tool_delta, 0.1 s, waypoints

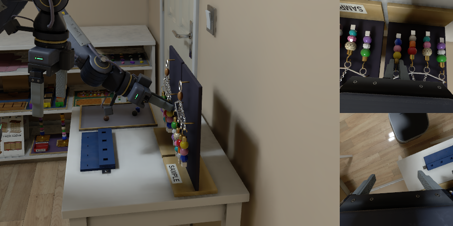R -251 326 854, -12 99 0, 14 2 99, 110. L -4 448 1139, 85 50 15, -17 -1 99, 11. Base. Camera 594, 0 38 92, 100 0 0

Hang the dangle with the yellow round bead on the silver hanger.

R500501500 L500501500501500500510 B499500500
